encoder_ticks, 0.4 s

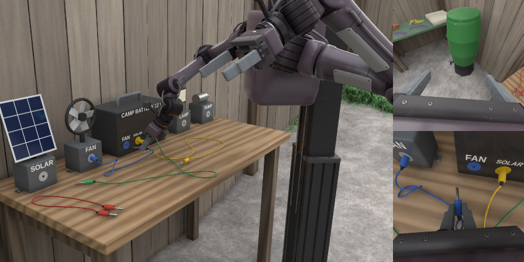R joints 50 56 -80 110 -55 -60 -30, 477 -249 70, 51 -23 -83, -42 -91 0, 14. L joints 107 140 -55 141 -72 7 -75, 309 508 496, 82 28 -50, 25 -96 -14, 110. Torso joints 782. Base. Camera 422 1296 635, -9 -95 -31, -100 9 2
2612,2680,1138,3303,1423,1362,1704,14,3263,3637,1426,3649,1225,2123,1194,110,782,0,0,2048

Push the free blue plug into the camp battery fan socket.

2591,2614,1207,3195,1270,1339,1903,0,3264,3638,1426,3649,1225,2124,1194,110,782,0,0,2048
